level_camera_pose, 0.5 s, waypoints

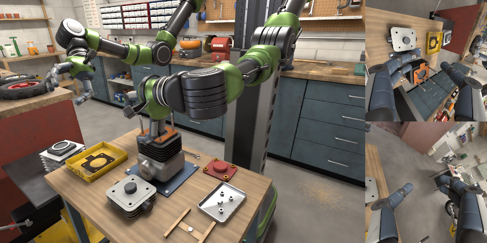R -320 169 548, 1 38 -93, -59 -75 -31, 54, tips 0 -36 145, 12 35 147, -12 35 146. L -123 233 470, -52 74 42, -58 -67 47, 58, tips 0 38 145, 12 -37 147, -12 -37 146. Base. Camera 549, -2 44 90, 100 4 0
R420542387501538407441425469054t500500500i500500500m500500500 L469558368448574542442433547058t500500500i500500500m500500500 B500500500

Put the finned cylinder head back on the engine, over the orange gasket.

R420556387500567426400502501054t500499500 Li500501501
